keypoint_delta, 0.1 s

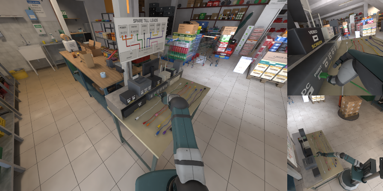R 180 694 856, -50 58 64, 76 -4 64, 18, tips 15 23 125, 16 70 126, 6 43 74. Base. Head -3 39. Camera 770, 0 63 77, 100 0 0

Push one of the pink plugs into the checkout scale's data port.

R504497495497500499504500504t500500500i500500500m500500500 B500500500
